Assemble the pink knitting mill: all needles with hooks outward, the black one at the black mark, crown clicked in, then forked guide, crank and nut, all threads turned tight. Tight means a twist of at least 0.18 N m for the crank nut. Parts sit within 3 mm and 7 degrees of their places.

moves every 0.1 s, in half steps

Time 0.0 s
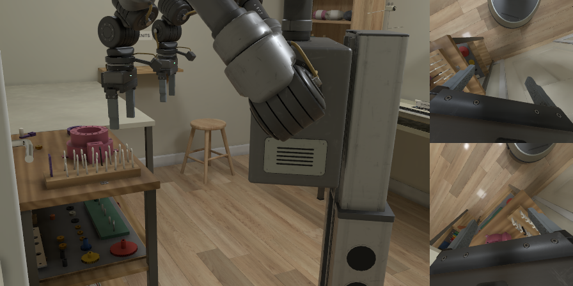C516 R463567608500600500487500401110e519476626 L446564511500600500487500401110e475464458

hold
B500500498
B500500492
B500500483
B500500474
R503500503 B500500466
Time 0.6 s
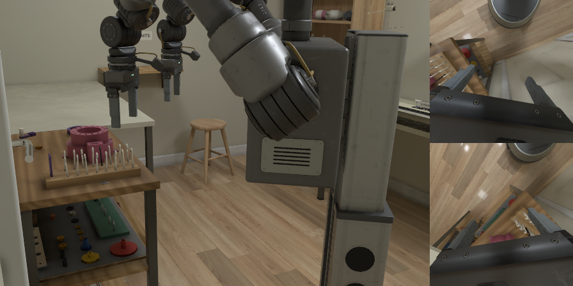C516 R468567612500600500483500401110e525476627 L447564515500600500483500401110e474464461

B500500459
L501500502 B500500452
B500500445
B500500439
R503500501 L503498501 B500500433
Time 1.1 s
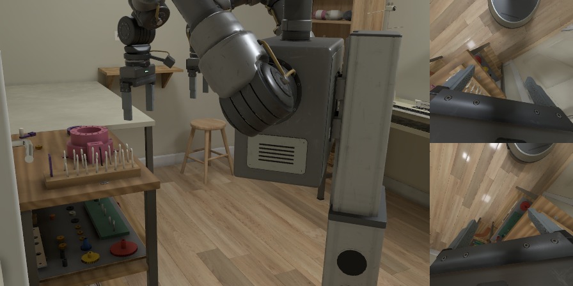C516 R492567627500600500465500406110e551476631 L453565535500600500465500406110e470464477

B500500429
B500500423
B500500419
B500500416
B500500415
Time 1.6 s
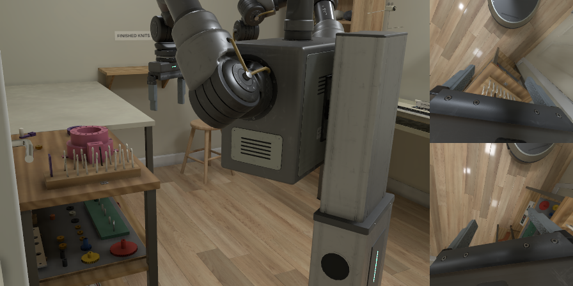C516 R533568640500600500441500419110e591476628 L470564563500600500441500419110e470464502

R501498497 B500500413
L502500499 B500500413
B500500414
B500500416
B500500418
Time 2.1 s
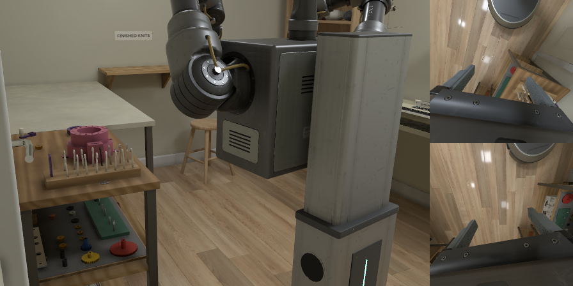C516 R581567640500600500419500442110e632476611 L498564586500600500419500442110e479464528

B500500419
B500500424
B500500429
B500500436
L496500499 B500500440
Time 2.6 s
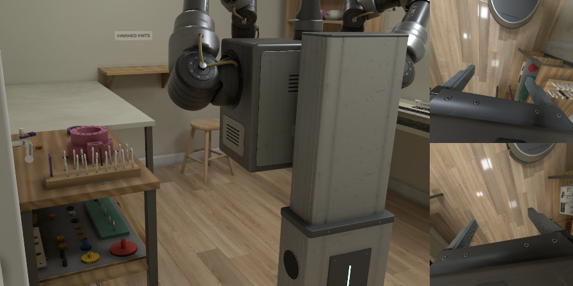C516 R620567628500600500406500465110e662476586 L526564599500600500406500465110e492464548

B500500446
R498500501 B500500454
B500500462
R496500501 L497500499 B500500469
R496498501 B500500477
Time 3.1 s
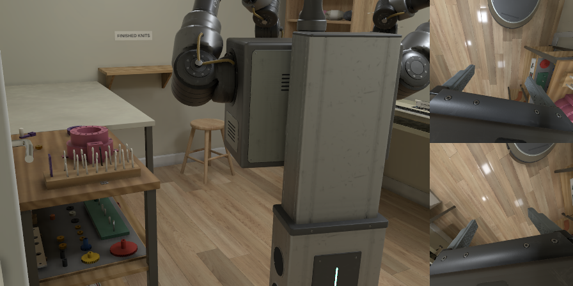C516 R642568617500600500402500481110e676476569 L544564603500600500402500481110e502464558

B500500486
R496498501
B503500499
R498500501 L496500501 B508500500
B515500500
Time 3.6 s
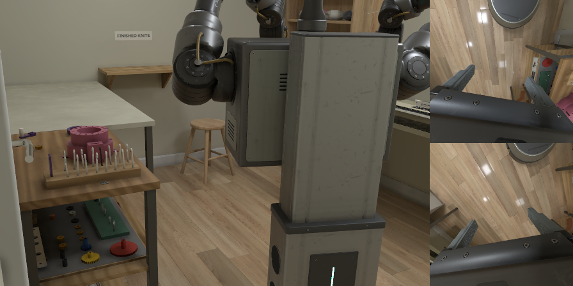C516 R644567616500600500401500484110e677476567 L546564604500600500401500484110e504464561

B521500500
B527500500
B532500500
L500500500 B539500500
B544500500
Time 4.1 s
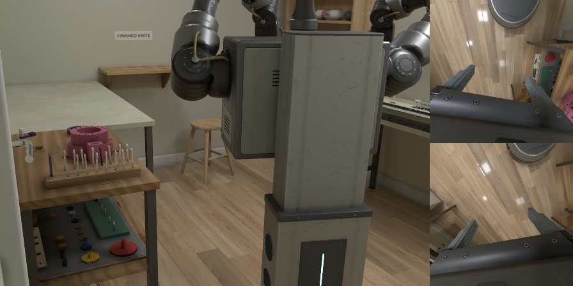C516 R642567630500600500401500484110e675476582 L543564619500600500401500484110e501464576

B549500500
B553500500
B558500500
B562500499
B565500499
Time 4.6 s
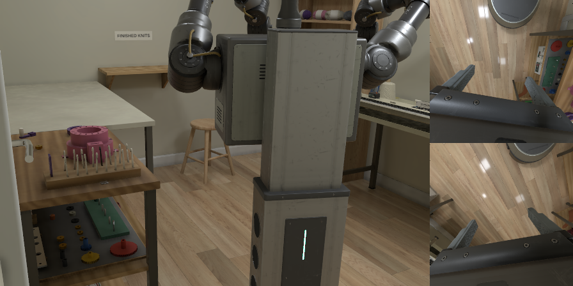C516 R638567655500600500401500484110e670476610 L539564643500600500401500484110e496464604

B567500499
B572500500
B573500500
B575500500
B576500499
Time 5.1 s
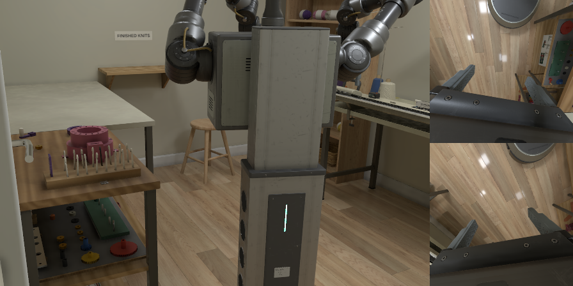C516 R631567695500600500401500484110e664476646 L533565684500600500401500484110e490464640

B578500499
B576500499
B576500500
B576500500
B574500500
